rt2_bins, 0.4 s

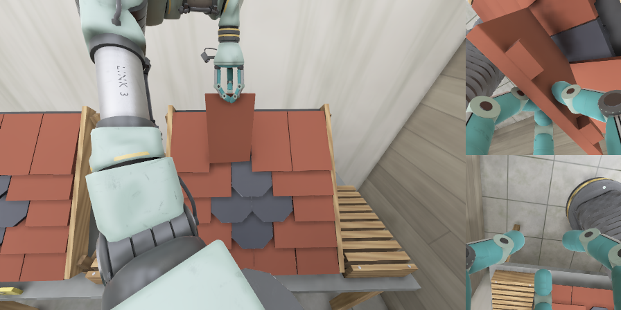R 300 -495 1283, 0 0 -100, -56 83 0, 41, tips 0 -29 147, 25 14 147, -25 14 147. L 368 520 1362, -8 -12 -99, 58 80 -14, 5, tips 0 17 146, 3 -5 142, -7 -3 146. Base. Head 56 38. Camera 74 72 1547, 44 65 -62, 82 -57 0

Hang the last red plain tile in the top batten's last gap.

0 128 128 128 128 128 128 182 128 128 128 128 128 128 128 128 128 138 145 112 133 122 122 218 128 128 128 128 128 128 127 127 128 128 128 128 128 128
